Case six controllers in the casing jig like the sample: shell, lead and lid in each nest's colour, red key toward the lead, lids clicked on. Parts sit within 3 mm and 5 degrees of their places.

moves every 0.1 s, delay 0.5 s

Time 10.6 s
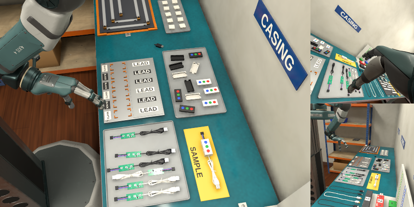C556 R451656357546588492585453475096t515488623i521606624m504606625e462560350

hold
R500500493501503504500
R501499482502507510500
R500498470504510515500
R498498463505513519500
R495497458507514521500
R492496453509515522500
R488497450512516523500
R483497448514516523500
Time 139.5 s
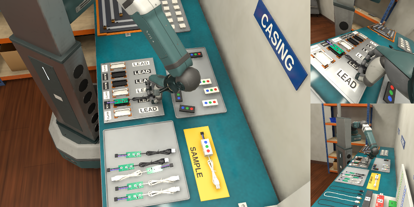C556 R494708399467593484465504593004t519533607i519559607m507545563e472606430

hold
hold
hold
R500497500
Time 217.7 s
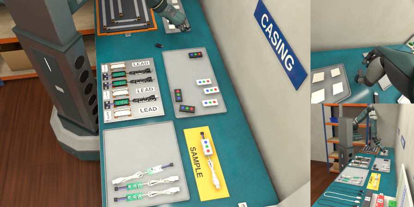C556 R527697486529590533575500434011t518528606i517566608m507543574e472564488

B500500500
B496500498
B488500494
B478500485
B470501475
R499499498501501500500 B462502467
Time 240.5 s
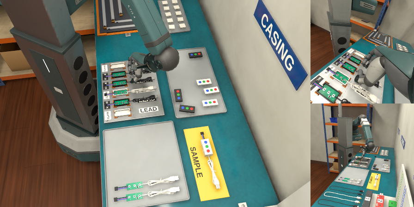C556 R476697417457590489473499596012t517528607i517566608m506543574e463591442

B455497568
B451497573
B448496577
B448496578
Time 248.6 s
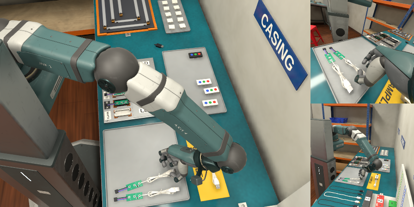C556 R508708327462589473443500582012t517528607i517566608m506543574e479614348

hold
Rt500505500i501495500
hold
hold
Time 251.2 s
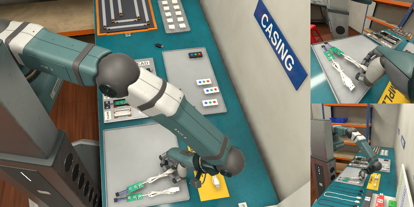C556 R508707326462589473443500582004t518533606i518560608m506544563e479614348

Rt500501499
Ri500497498
R497494502501499499500t500502498
R492484504501498499500i501496498m500500499
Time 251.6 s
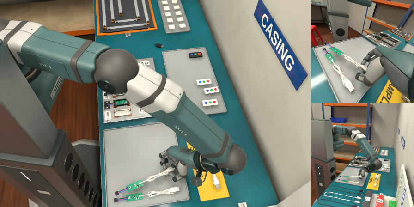C556 R508706326462589473443500582004t518533606i519560608m506544566e479612348

R482478508502497498500
R470479514503496497500t500502499m500500498
R465485516503496498500t500503499i501495498
R468493514503497498500t500504498i501494497m500500498
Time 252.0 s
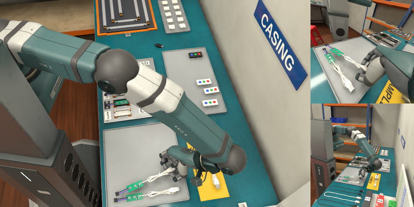C556 R508706327462589474443500582004t518533606i518559608m506544566e479611348

R478498508502498499500t500505498i501493497
R490499503i501493496
Rt500504498i501494497m500501499
Rt500502499i500496498
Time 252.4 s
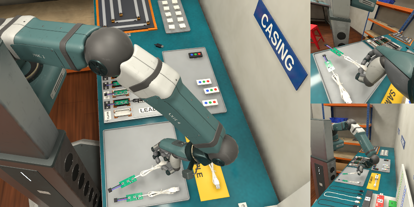C556 R499697331467591475439499579004t518533606i518560608m506545565e474591351

Rt500501499i500497498m500500501
Rm500499502 B504500504
Rm500499503 B514500516
B529501532
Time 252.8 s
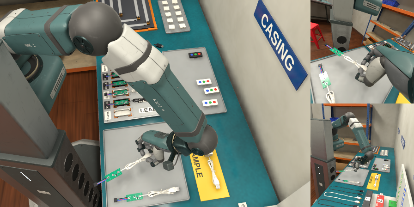C556 R491696334469592476437499577004t518533606i518559608m506545563e472586351

R501500504m500500502 B543502548
B552503558
R500500503500499500500 B557503562
B557503561
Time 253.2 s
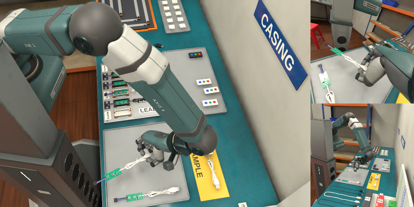C556 R492697336469592476436498577004t518533606i518559608m506544564e473586355

Ri501496498m500500499 B552503558
B543502549
B531501533
R500499497 B516501516
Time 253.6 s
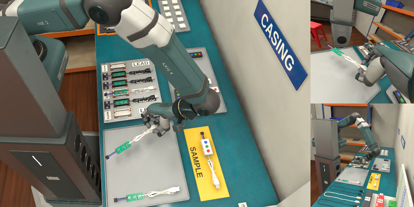C556 R497697370473592471425498566004t518533606i518560608m506544566e476586388

R500499496500501500500 B506500501
R500500496 B506500488
B512500475
R500500501 B520500463
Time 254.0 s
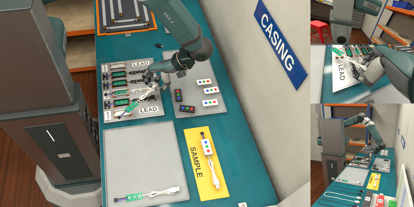C556 R497697408478592467415498553004t518533606i518559608m506544566e473586419

B526499452
B531499442
B535498434
R499500500 B538498428
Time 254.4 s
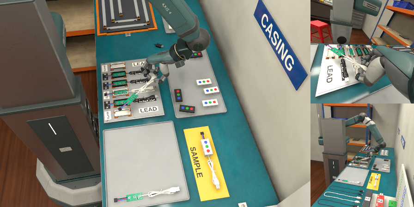C556 R496697410477592468416498554004t518533606i518559608m506544566e473586420

B540497424
B541497422
B542497422
B541497425
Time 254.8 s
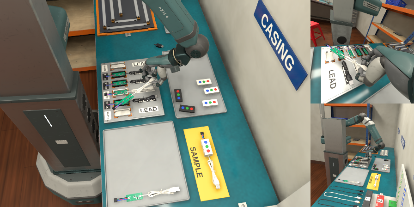C556 R493697407473592471425498566004t518533606i518559608m506544566e472586421

B538497428
B535497435
B531498444
R501500500 B526498454
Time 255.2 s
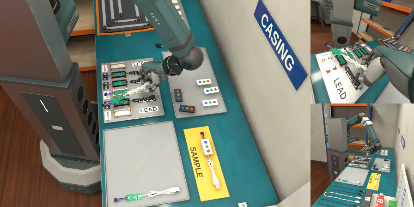C556 R488697402466592479444498583004t518533606i518559608m506544566e470586421

B520499463
R500500500 B514499475
B508499487
hold
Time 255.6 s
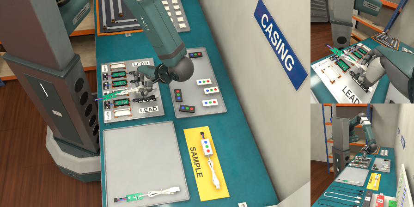C556 R483697400463592486460498592004t518533606i518559608m506544566e469586422

R501500500
hold
hold
hold
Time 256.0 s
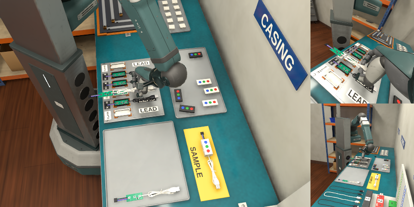C556 R481697400462592490470498595004t518533606i518559608m506544566e469586422

R507500494
R516500486500499500500
R523500480501499500500
R527500478501498500500
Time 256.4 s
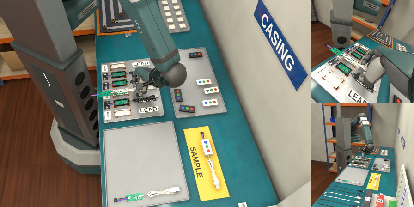C556 R481697400462592490470498595004t518533606i518559608m506544566e470586423

R525500480
R519500484500499499500t500502499
R510500492t500503498i501495497m500500499
R504500498t500502499m500501498
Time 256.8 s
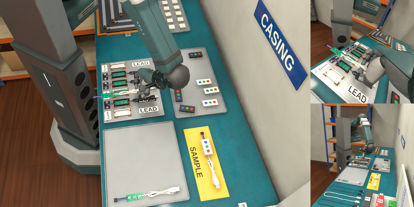C556 R486696396462592490469498595004t518533606i518559608m506544566e472592421

Rt500501499i501496498m500500499
R500500501500500500500
Ri500496498m500500501
R500500500m500500501
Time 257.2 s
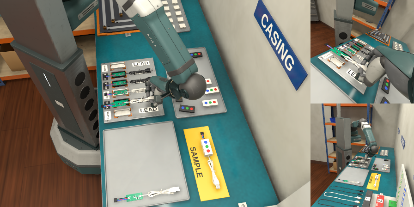C556 R495696388462592490467497594004t518533606i518559608m506544566e474602419

hold
hold
R501507499
R501514499
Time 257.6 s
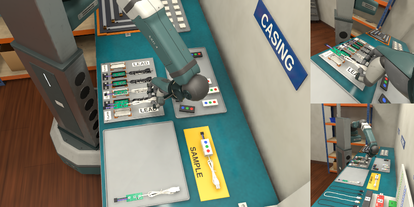C556 R495696388462592490467497594004t518533606i519559608m506544564e474602420

R501516499
R502514499
R501509499500500500500
hold
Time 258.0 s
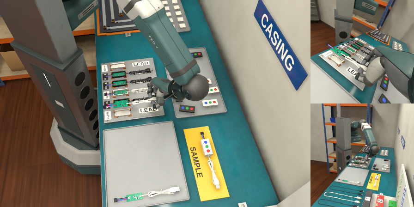C556 R496697388462592490467497594004t518533606i518559608m506544565e474603419

hold
hold
hold
hold
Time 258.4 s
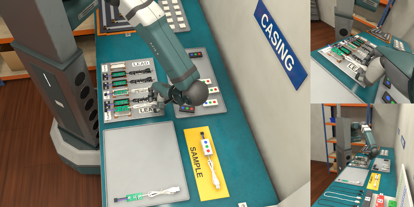C556 R496703387462592490467497594004t518533606i518559608m506544565e475609419

hold
R500501501502498499500
R499502501504497499500
R499504500503498499500
R500505500
R500505500
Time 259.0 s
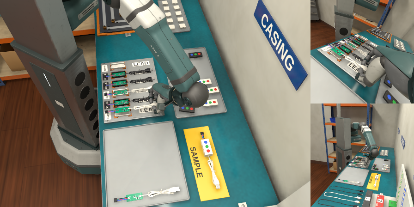C556 R496704387462592490467497594004t518533606i518559608m506544565e475609419

R500504500500500500500
R500504500
R500505501
R500505501
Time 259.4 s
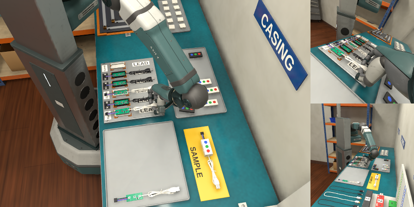C556 R496705387464593492464494593004t518533606i518559608m506544565e475611418

R501504501
R500503500
R500501500
hold
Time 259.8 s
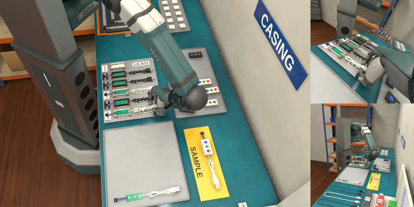C556 R496707387464593492464494593004t518533606i518559608m506544565e475613418

hold
hold
hold
Rt499501499i500497498
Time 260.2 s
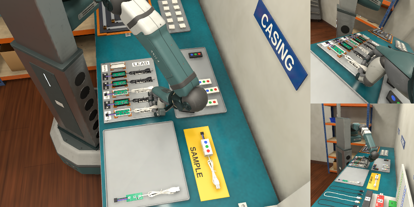C556 R496708387464593492464494593004t518533606i518559608m506544565e475614418

Rt500501500i500499500
Rt500499500i500501500
Rt500496500i500503500
Rt500494500i499505500
Rt500496500i499505500m500500502
Rm500499505
Rt499500500m500500506
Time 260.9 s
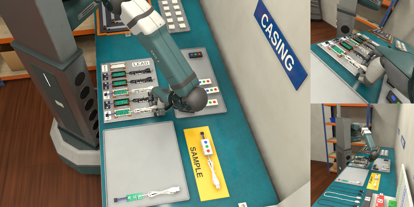C556 R496708387464593492464494593004t518533606i518560608m506544565e475614418

Rm500500506
Rm500500504
Rm500500502
R500498500m500500502
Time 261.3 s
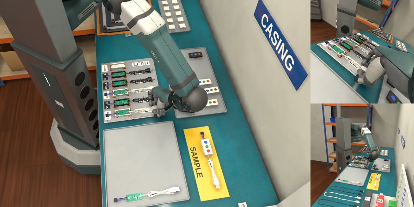C556 R496708387464593492464494593012t518527606i517565608m506544566e475614418

R500495500m500500501
R500490501
R499487501
R500485500
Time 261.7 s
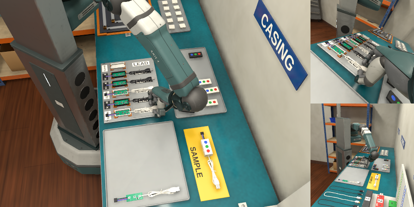C556 R496708387464593492464494593012t517528606i517566608m506544573e475614418

R500484502
R500484514499499501500
R500486528498498502500
R500490539497497503500
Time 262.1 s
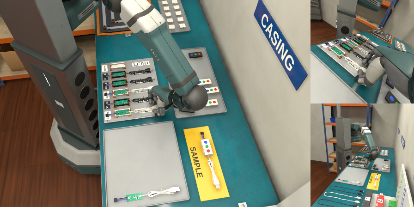C556 R496705387464593492464494593012t517528606i517566608m506544574e475610418

R499495543496497503500
R499498538496498503500
R498499529497498503500
R498500515
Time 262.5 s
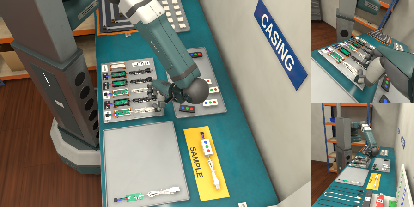C556 R496699391463592490463495593012t517528606i517566608m506544574e476600422

hold
hold
hold
B500500501
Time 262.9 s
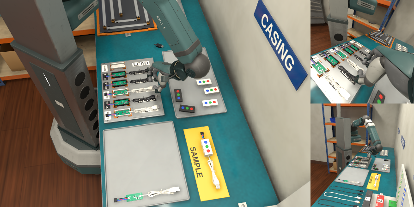C556 R496697409459590483459499591012t517528606i517566608m506544574e479590431

R500500500 B497500506
B492500516
B485500525
B479500532
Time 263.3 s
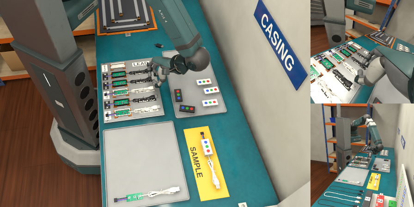C556 R495697411459589482459499591012t517528606i517566608m506544574e480590432

R500500500 B474499539
B469499547
B465499553
R500500500500500500500 B462499560
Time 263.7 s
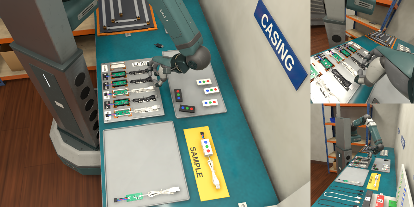C556 R497697413460589481455499589012t517528606i517566608m506544574e480590433

B459498568
B458498572
B457498573
B458498572
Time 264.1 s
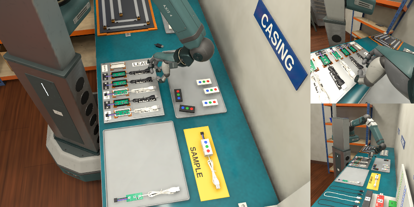C556 R498697416463589474442499581012t517528606i517566608m506544574e478590433

B459498572
B461498569
B464499564
B468499558
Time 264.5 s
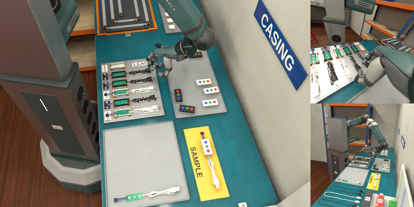C556 R499697421470589467425499566012t517528606i517566608m506544574e476590433

B472499551
B477499543
B482500532
R500500499 B489500521
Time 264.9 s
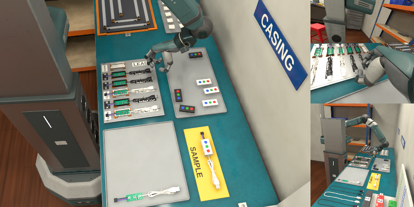C556 R500697425478589461412499548012t517528606i517566608m506544574e474590433

B495500512
B497500501
B494500489
B488500474
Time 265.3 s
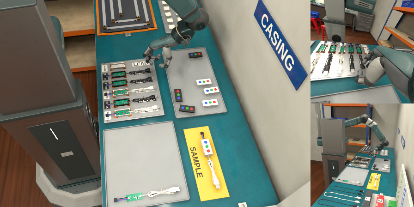C556 R499697429483589458406499535012t517528606i517566608m506544574e473590432

B482501460
R500500497 B477501447
B474502438
B470502430
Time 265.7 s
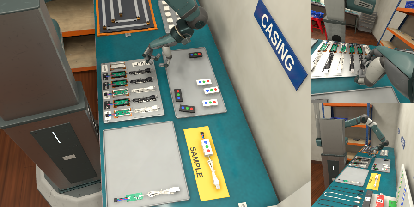C556 R500697428484589458406499533012t517528606i517566608m506544574e474590430

R500499499 B468503425
R500499499500500500500 B466503422
R500500499 B466503422
B467503425
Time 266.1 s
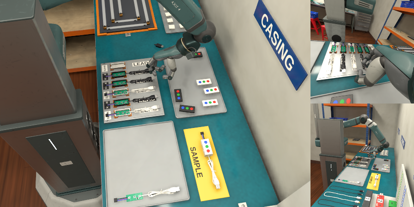C556 R504697407479589460411499545012t517528606i517566608m506544574e479590410

B469503430
B472502437
B476502447
B480502456
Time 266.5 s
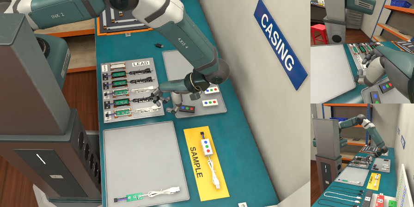C556 R505697369471589466423499564012t517528606i517566608m506544574e481590377

R500500502 B485501468
B491501481
R501499502
hold
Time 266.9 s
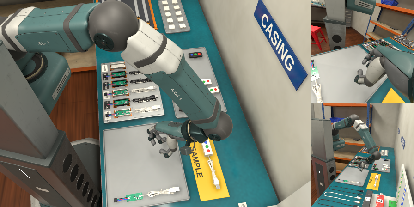C556 R498697335464589473438499578012t517528606i517566608m506544574e477590349

R501500502
hold
hold
R501500500 B500500500
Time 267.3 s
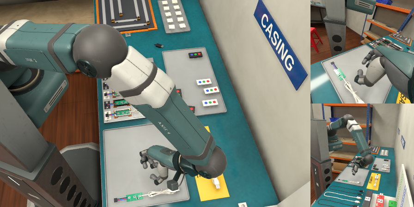C556 R493697322462589476445499583012t517528606i517566608m506544574e475590340

R509500496
R519500492
R529500488
R534500486500499500500
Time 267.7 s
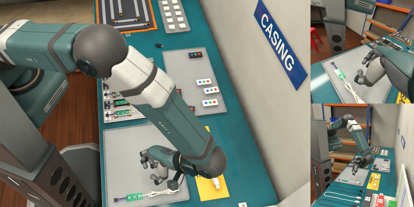C556 R494697322462589476444499583012t517528606i517566608m506544574e475590341

R531500488
R524501491
R514501495
R505500499
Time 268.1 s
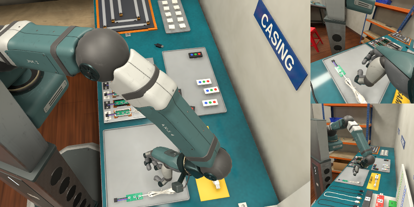C556 R499697320462589476444499583012t517528606i517566608m506544574e477596340

hold
hold
hold
hold
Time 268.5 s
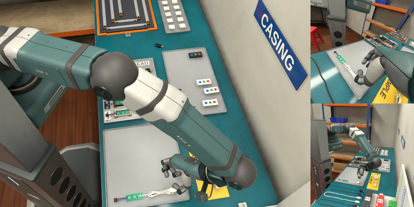C556 R511697315462589476444498583012t517528606i517566608m506544574e480609339

hold
R498511498
R496522496500501499500
R495527495
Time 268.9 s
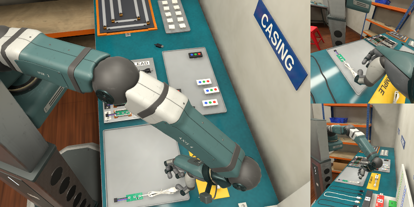C556 R512697315462589475444499583012t517528606i517566608m506544574e480609339

R496526495500502500500
R498521497
R499515500
R500508501
R500502501
